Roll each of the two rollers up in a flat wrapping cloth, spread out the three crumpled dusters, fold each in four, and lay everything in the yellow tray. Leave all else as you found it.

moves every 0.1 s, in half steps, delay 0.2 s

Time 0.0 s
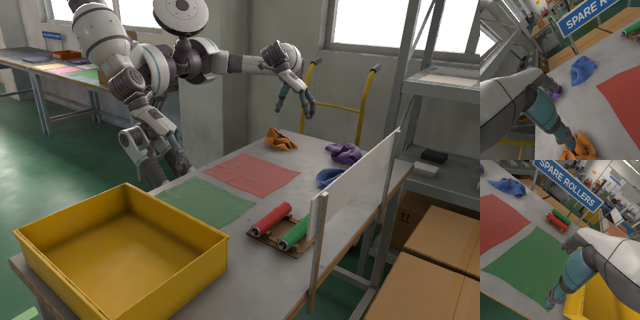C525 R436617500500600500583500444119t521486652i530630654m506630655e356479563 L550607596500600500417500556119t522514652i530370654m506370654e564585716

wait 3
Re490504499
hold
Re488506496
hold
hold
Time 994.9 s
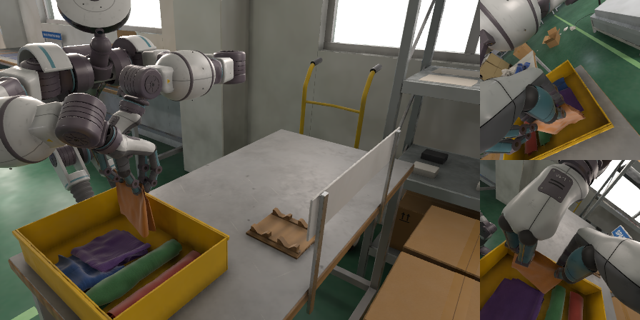C525 R432609442502600509561492578000t520545654i525566655m507566654e311577435 L413609456508600504561491579000t520454654i530434655m505436655e485558570

R502498498500500498500
hold
R500498498
hold
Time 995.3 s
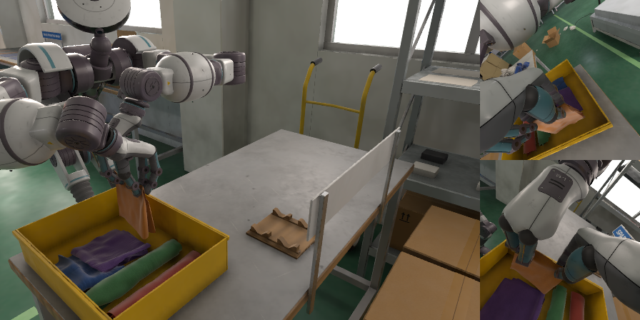C525 R432610442502600509561491578000t520545654i525566655m507566654e311578435 L413610457508600504561491579000t520454654i530434655m505436655e485559570

hold
hold
hold
hold
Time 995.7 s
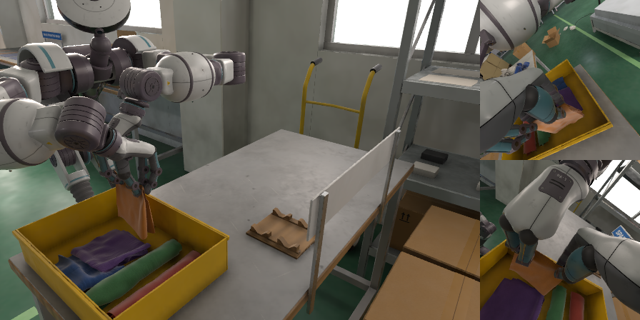C525 R432610442503600509561491578000t520545654i525566655m507566654e310578435 L413610457508600504561491579000t520454654i530434655m505436655e485559570

hold
hold
hold
hold
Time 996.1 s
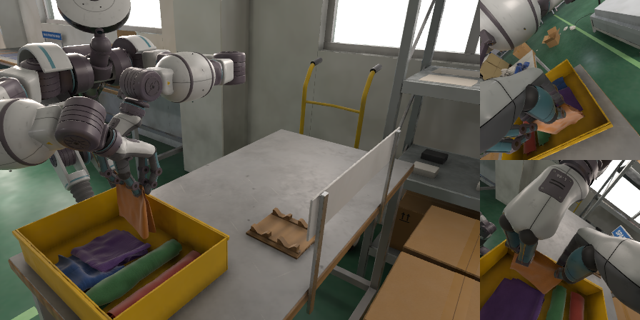C525 R432610442503600509561491578000t520545654i525566655m507566654e310578435 L413610457508600504561491579000t520454654i530434655m505436655e485559570

hold
hold
hold
hold
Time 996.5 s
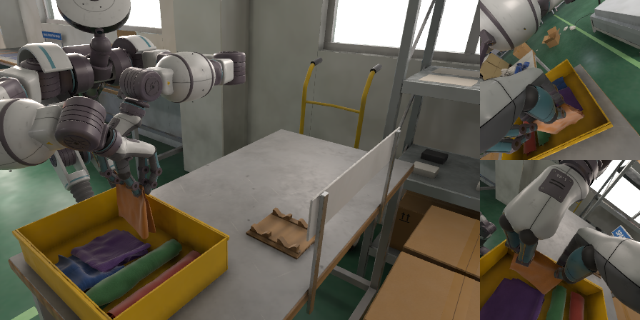C525 R432610442503600509561491578000t520545654i525566655m507566654e310578435 L413610457508600504561491579000t520454654i530434655m505436655e485559570

hold
hold
hold
hold
